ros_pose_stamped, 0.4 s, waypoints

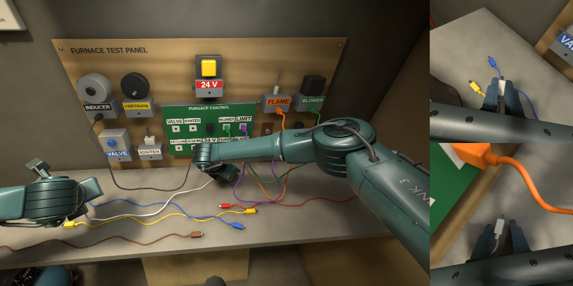R 575 -61 16, 45 -42 -78, -69 -73 0, 29. L 410 359 92, 55 45 -70, 64 -77 -1, 12. Base. Head 0 35. Camera 117 0 479, 81 0 -58, 0 -100 0
right_pose: {position: {x: 0.5746, y: -0.0613, z: 0.0156}, orientation: {x: 0.877, y: -0.349, z: 0.307, w: 0.119}}
right_gripper: {position: 0.0288}
left_pose: {position: {x: 0.4097, y: 0.3594, z: 0.0921}, orientation: {x: -0.869, y: -0.310, z: -0.361, w: 0.133}}
left_gripper: {position: 0.0117}
base: {forward: 0.0000, left: 0.0000, turn_left: 0.000}
head: {pan: 0.000, tilt: 0.619}

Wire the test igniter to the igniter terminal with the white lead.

right_pose: {position: {x: 0.5746, y: -0.0602, z: 0.0146}, orientation: {x: 0.877, y: -0.349, z: 0.307, w: 0.120}}
right_gripper: {position: 0.0000}
left_pose: {position: {x: 0.4098, y: 0.3596, z: 0.0919}, orientation: {x: -0.870, y: -0.310, z: -0.361, w: 0.133}}
left_gripper: {position: 0.0000}
base: {forward: 0.0002, left: 0.0000, turn_left: 0.000}
